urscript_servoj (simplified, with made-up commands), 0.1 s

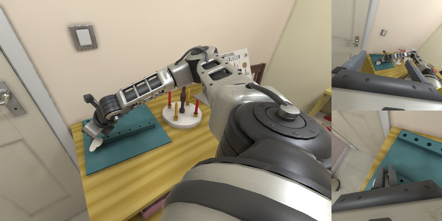R joints 91 60 -113 107 -133 41 59, 539 -261 78, 63 12 -77, 19 -98 0, 11. L joints 62 33 13 126 -81 95 24, 345 166 499, 45 -88 -17, -86 -48 20, 110. Torso joints 418. Base. Head -58 37. Camera 87 -74 486, 43 -68 -60, -84 -54 0
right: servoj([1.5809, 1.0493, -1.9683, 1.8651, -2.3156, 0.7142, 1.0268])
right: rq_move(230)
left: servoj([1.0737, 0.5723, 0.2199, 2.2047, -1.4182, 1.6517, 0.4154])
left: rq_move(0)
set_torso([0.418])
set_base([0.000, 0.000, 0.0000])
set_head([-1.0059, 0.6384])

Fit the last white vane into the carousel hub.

right: servoj([1.6394, 1.0735, -1.9552, 1.8992, -2.2491, 0.7663, 0.9937])
right: rq_move(255)
left: servoj([1.0670, 0.5717, 0.2228, 2.2089, -1.4183, 1.6514, 0.4139])
set_torso([0.420])
set_base([0.000, 0.000, 0.0001])
